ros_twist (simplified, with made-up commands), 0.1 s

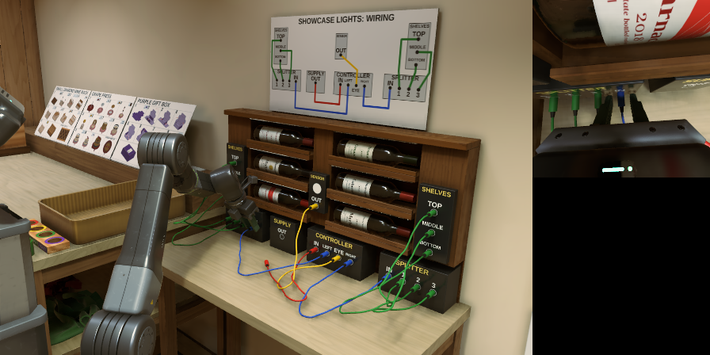R 710 267 839, 53 0 -85, 0 -100 0, 30. Base. Camera -347 -797 1414, 70 66 -26, 69 -72 1

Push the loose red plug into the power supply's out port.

twist: {linear: {x: -0.018, y: 0.002, z: 0.041}, angular: {x: 0.00, y: 0.00, z: 0.00}}
gripper: {position: 0.030}
cmd_vel: {linear: {x: 0.000, y: 0.000}, angular: {z: 0.00}}
